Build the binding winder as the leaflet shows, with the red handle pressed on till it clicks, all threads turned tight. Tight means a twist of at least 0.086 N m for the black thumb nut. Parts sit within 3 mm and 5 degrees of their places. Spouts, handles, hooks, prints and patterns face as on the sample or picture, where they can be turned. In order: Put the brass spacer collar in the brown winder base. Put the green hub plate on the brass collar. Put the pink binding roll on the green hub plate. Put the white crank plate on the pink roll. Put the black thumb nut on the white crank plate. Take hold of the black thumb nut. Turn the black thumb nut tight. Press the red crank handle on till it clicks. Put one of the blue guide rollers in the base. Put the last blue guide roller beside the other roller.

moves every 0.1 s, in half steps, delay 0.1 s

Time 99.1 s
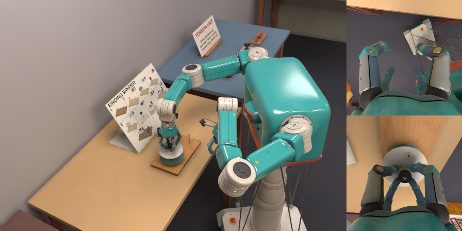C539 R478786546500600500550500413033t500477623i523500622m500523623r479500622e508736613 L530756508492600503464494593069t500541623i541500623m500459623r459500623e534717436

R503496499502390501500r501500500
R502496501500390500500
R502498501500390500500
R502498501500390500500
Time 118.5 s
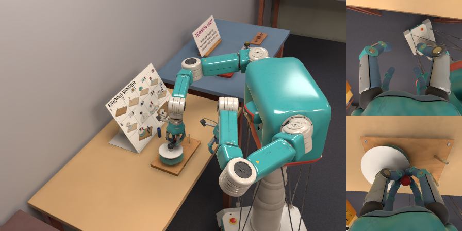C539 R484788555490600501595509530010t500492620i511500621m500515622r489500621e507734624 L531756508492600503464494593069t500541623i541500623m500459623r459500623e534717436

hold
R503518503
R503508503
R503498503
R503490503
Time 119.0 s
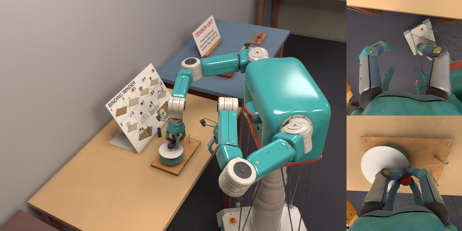C539 R484788555491600501595508530010t500492620i511500622m500515622r489500621e507734624 L530756508492600503464494593069t500541623i541500623m500459623r459500623e534717436

R503488503
hold
hold
Rt500518487i473500479m500470480r528500479
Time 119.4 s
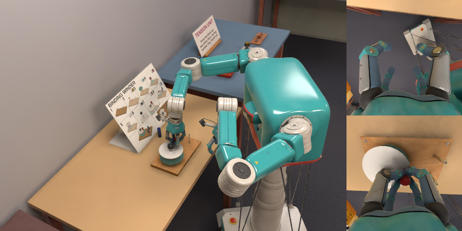C539 R484787555492600502595507530010t500492620i510500622m500515622r489500622e507733624 L530756508492600503464494593069t500541623i541500623m500459623r459500623e534717436

Rt500504498i493500497m500492497r508500497
Rt500499500i501500500m500501500r499500500
R501490503t500498500i502500500m500502500r498500500
R501476503t500498499i502500499m500503500r498500499
R502462501t500495499i505500499m500504499r496500499
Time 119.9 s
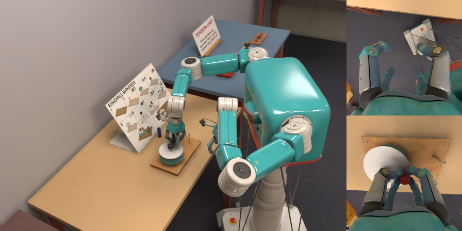C539 R484786555491600502595508530016t500488622i513500623m500518623r485500623e507733624 L530756508492600503464494593069t500541623i541500623m500459623r459500623e534717436

R504456501t500490500i508500500m500508500r493500499
R504464501t500491502i508500501m500506501r493500500
R502478501m500502501r495500501
hold
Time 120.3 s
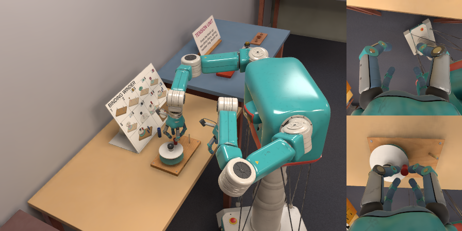C539 R484779555491600502595508530032t500479622i521500623m500524623r478500622e507729624 L530756508492600503464494593069t500541623i541500623m500459623r459500623e534717436

hold
Rt500499500i501500500
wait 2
R499478508500496506500t500497500i503500500m500502500r498500500
R494464519498492510500
R482482545496488516500r498500500
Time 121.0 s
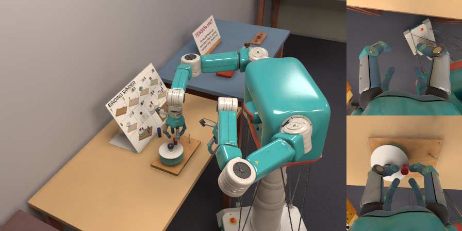C539 R483777556490599502595509531034t500476623i523500623m500524623r476500623e507728625 L530756508492600503464494593069t500541623i541500623m500459623r459500623e534717436

R468512569494486519500
R461532588496484520500
R458538595496484520500
R458538595496484520500
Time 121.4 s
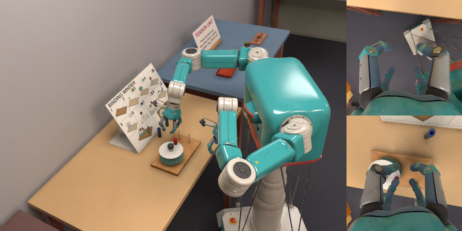C539 R477778569477597497589522540038t500474623i525500623m500525623r475500623e509728640 L530756508492600503464494593069t500541623i541500623m500459623r459500623e534717436

R459536591496484520500
R469528572496488516500
R479518548498492510500
R490506524500496506500
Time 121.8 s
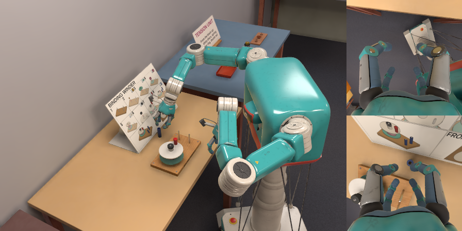C539 R468786587465593490580535548038t500474623i525500623m500525623r475500623e515733659 L530756508492600503464494593069t500541623i541500623m500459623r459500623e534717436

R497500507
hold
hold
R493512497t500504500i496500500m500495500r504500500
